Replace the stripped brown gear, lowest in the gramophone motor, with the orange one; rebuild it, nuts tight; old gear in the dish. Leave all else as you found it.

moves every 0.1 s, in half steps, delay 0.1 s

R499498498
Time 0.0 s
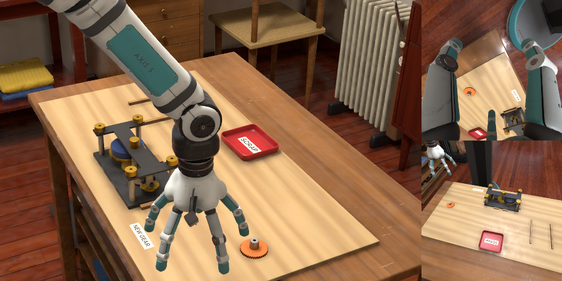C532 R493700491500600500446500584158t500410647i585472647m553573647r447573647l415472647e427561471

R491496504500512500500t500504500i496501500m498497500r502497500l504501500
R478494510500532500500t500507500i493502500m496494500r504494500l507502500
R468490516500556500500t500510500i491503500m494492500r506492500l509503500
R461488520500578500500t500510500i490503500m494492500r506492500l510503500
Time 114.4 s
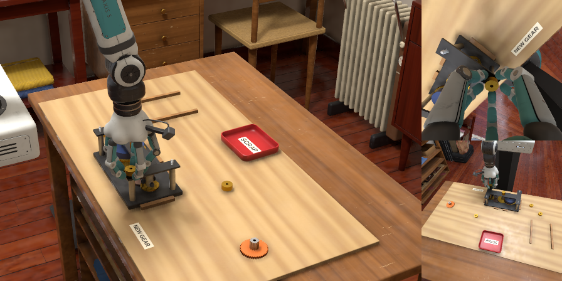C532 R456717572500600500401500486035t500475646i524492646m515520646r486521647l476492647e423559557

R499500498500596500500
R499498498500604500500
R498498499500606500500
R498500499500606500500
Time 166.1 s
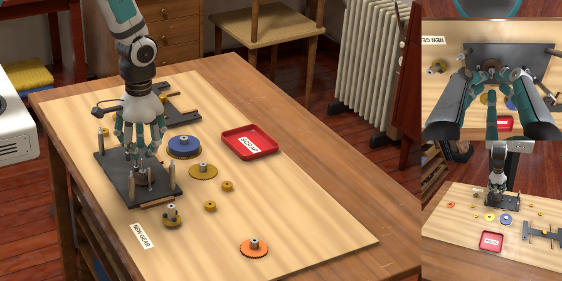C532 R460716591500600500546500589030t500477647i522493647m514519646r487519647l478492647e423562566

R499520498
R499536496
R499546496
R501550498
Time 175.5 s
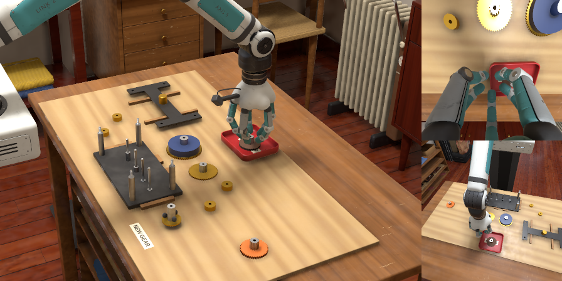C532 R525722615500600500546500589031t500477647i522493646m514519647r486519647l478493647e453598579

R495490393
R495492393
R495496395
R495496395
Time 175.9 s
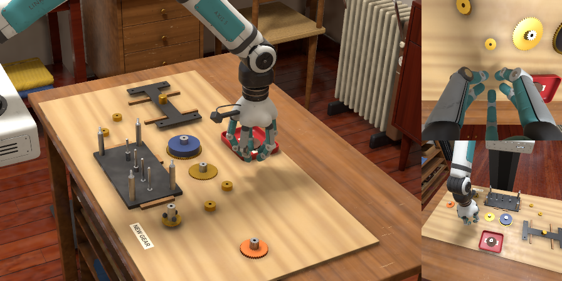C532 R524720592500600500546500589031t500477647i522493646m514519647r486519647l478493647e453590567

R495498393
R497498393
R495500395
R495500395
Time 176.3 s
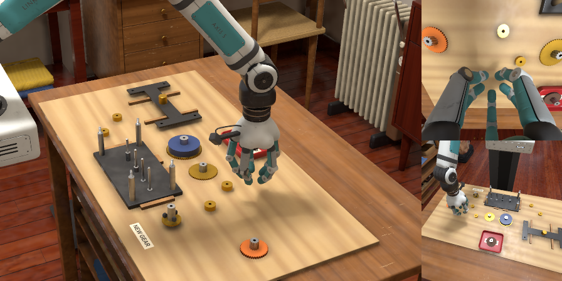C532 R524720572500600500546500589031t500477647i522493646m514519647r486519647l478493647e453585556

R495502395
R495502395
R496504399
R496504405
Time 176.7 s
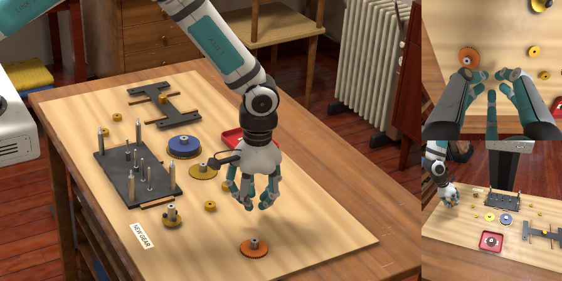C532 R523721547500600500546500589031t500477647i522493646m514519647r486519647l478493647e454583545

R498506429
R496506455
R497504480
R498500493
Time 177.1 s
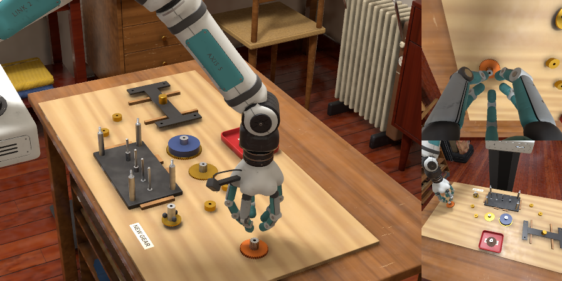C532 R522723533500600500546500589031t500477647i522493646m514519647r486519647l478493647e454584537

hold
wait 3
R498498501
hold
R498498501
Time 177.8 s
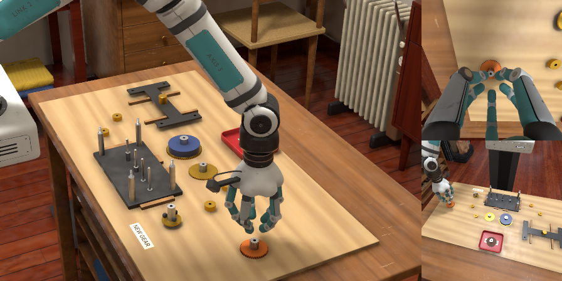C532 R522723533500600500546500589031t500477647i522493646m514519647r486519647l478493647e454584537

hold
hold
hold
R499516498
R501536496
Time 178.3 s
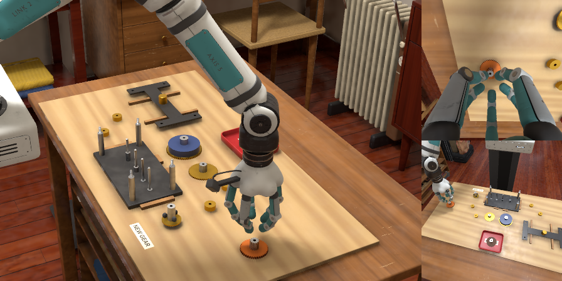C532 R522723533500600500546500589031t500477647i522493646m514519647r486519647l478493647e454584537

R502550494
R501552496
R501542498
R498526499
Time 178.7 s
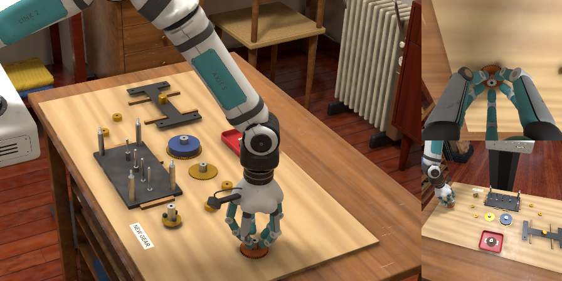C532 R523734533500600500546500589031t500477647i522493646m514519647r486519647l478493647e459591536

R498512499
hold
hold
Rt500502500i499500500m499499500r501498500l502500500
Rt500506500i495501500m497496500r503495500l505501500
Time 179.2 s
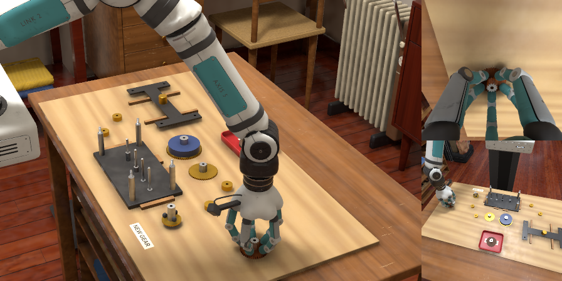C532 R523737532500600500546500589031t500477647i522493646m514519647r486519647l478493647e460593536

hold
Rt500506500i495502500m497496500r504495500l505502500
Rt500506500i495502500m497496500r504495500l505502500
Rt500506500i495502500m497496500r504495500l505502500
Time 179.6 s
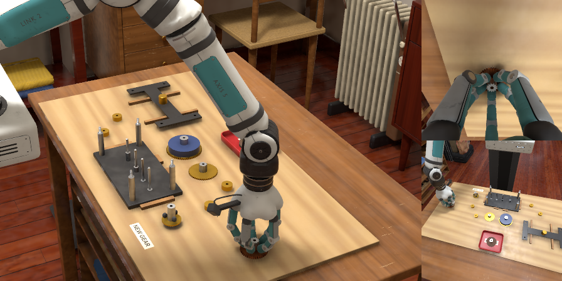C532 R523736532500600500546500589019t500484647i517494647m511515647r490514647l483495647e460593536

Rt500506500i495502500m497496500r504495499l505502500
Rt500501499i499500500m497495500r501498499l506502500
Rt500506497i493502497m496495497r505493496l506502497
Rt500514491i481506488m489485488r512482487l518505488
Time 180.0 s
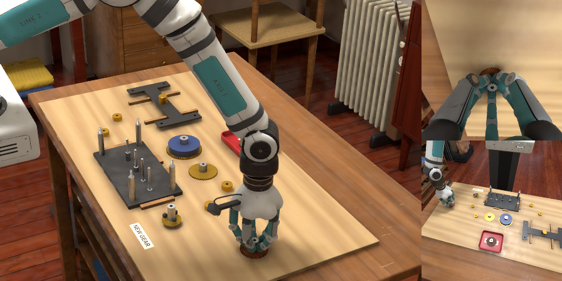C532 R523736532500600500546500589013t500486648i515495648m509512648r492512648l487496648e460593536

Rt500522485i471509478m483477478r518474477l528508477
Rt500524484i469510475m481475476r520472474l530509475
hold
Rr520474475
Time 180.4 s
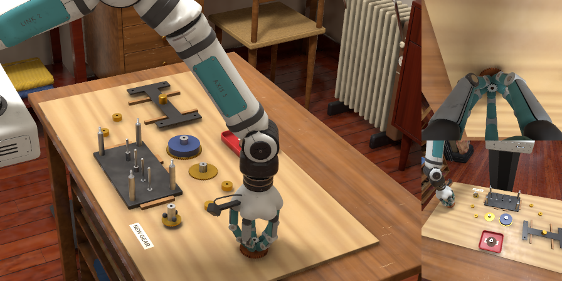C532 R523737532500600500546500589010t500488646i512495646m508511646r492510647l488497646e460593536

Ri471511477l529507477
Rr521474475
hold
R498496501
R498488501
R498474501
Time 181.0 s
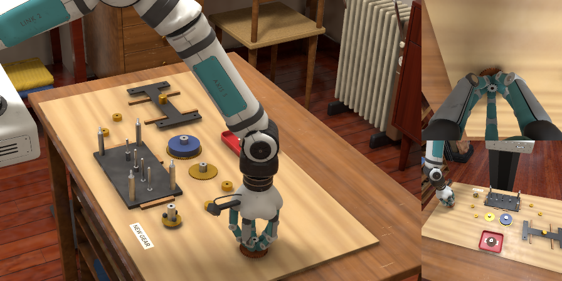C532 R523736533500600500546500589010t500488646i512495646m508511646r492510647l488497646e460593536

R493454504i472512477l530506477
R482438512
R466432530
R449434546
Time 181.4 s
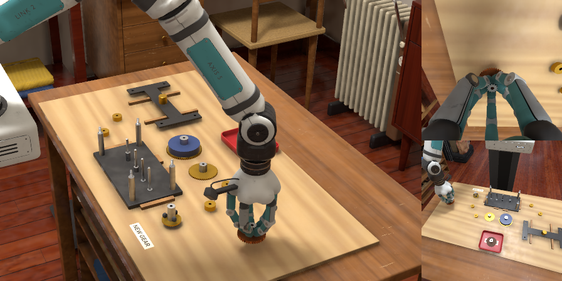C532 R521726535501600500546500589010t500488646i512495646m508511646r492510647l488497646e456587537

R436442557
R430452561
R427462564
R427470566
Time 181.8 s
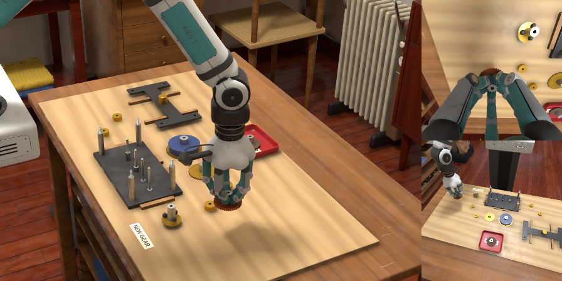C532 R507715547501600499546500589010t500488646i512495646m508511646r492510647l488497646e445573543

R425476566i472513477m481475476r522474474l530505477
R425478566
R422482567
R422486567
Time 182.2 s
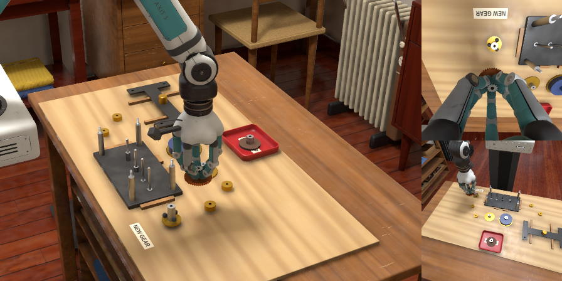C532 R491710562501600499546500589010t500489646i512496646m508511646r492510647l489496646e434565550

R424490568
R424494568
R424500568
R425504566
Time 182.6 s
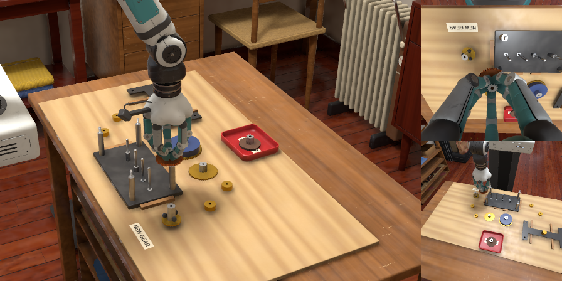C532 R477708575501600499546500589010t500489646i513496646m508511646r492510647l489496646e424560556

R431512559
R440520549
R462524531
R482524513t500522485r522475474l529507476
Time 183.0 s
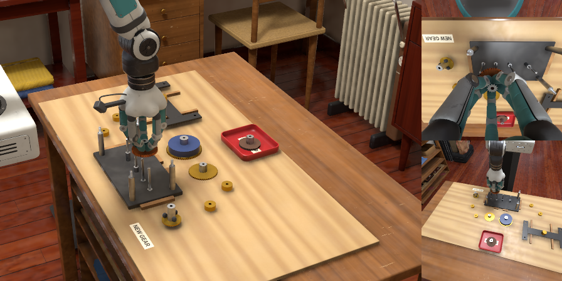C532 R461712589501600499546501589010t500489646i513496646m508511646r492510647l489496646e420559563

R495514503
hold
hold
hold
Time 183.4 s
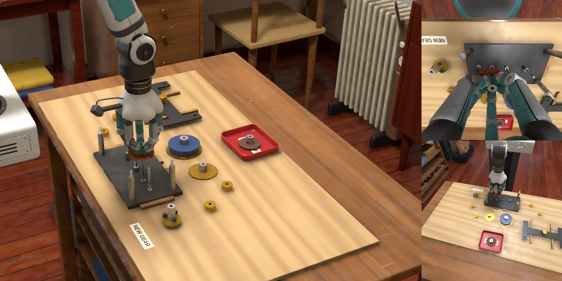C532 R460715590500600500546500589010t500489646i513496646m508511646r492510647l489496646e421561566

hold
hold
R501498496
hold
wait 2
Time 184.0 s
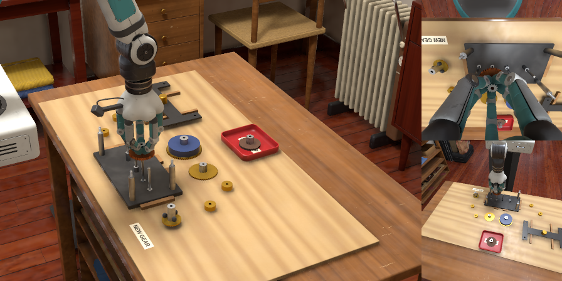C532 R460715590500600500546500589010t500489646i513496646m508511646r492510647l489496646e421561565

R499508498m482474476r523476474l529508477
R499520498
R499522498
R499516498
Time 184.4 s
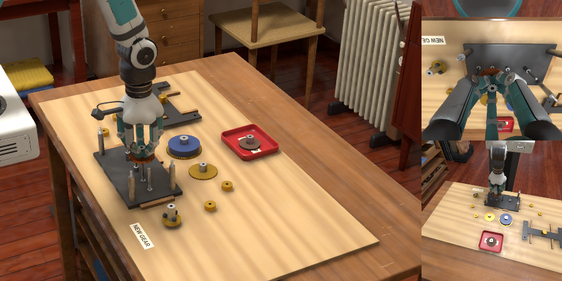C532 R460717590500600500546500589010t500489646i513496646m508511646r493510647l489497646e423562566

R499508498
hold
hold
Ri472513477l529506477
R499500496
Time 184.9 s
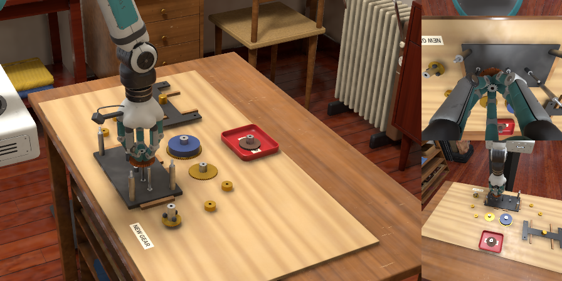C532 R460719590500600500546500589010t500489646i513496646m508511646r493510647l489497646e425564568

R499510496
R499524498
R497534497
R497538497
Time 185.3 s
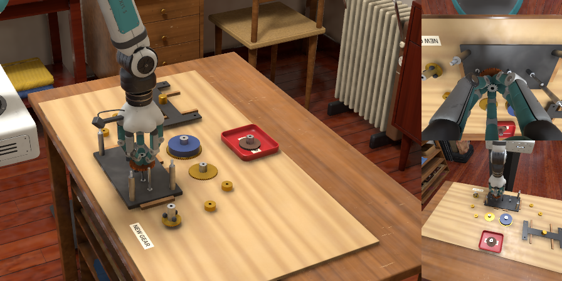C532 R460723590500600500546500589010t500489646i513496646m508511646r493511647l489497646e427565569

R497538495
R499536496
R499528498
R497520497t500517490i478510484m485480483r518480482l523505484
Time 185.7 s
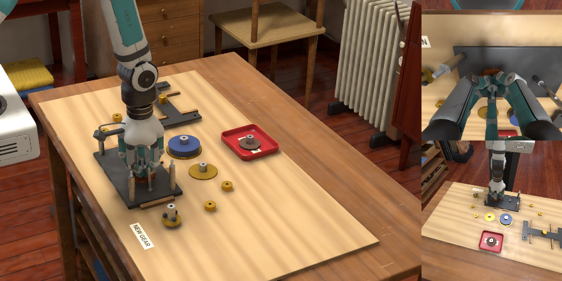C532 R460730590500600500546500589010t500489646i513496646m508511646r493511647l489497646e433571573

Rt500506497i492504495m494493495r507493495l508502495
R499502498t500499500i501500500m501500500r500501500l499500500
hold
Rm500500499r500500499
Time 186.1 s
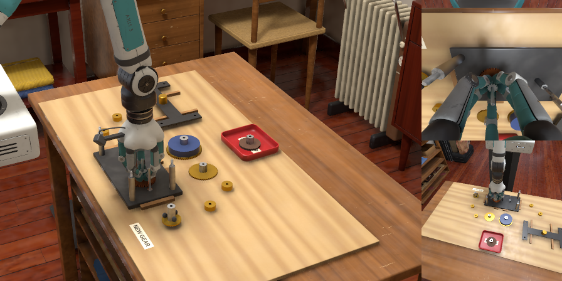C532 R460733590500600500546500589013t500487647i514496647m509513647r492512647l487497647e435573574

Rt500499499i500500499m500500499r500500499l500499499
Rt500497499i502499499m501502499r499502499l498499499
Rt500492499i506498499m504505499r496506499l494497499
Rt500492500i508497500m505507500r495507499l491496500
Ri506498501m503505501r496505500l493497501
